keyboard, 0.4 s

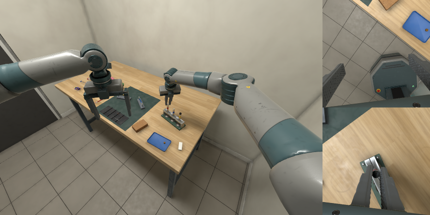R 48 602 711, -4 97 26, 99 0 16, 15. L -213 419 414, 0 100 0, 99 0 16, 128. Camera 741, 0 67 74, 100 0 0

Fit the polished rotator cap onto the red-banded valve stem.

R> f5 s1 x15
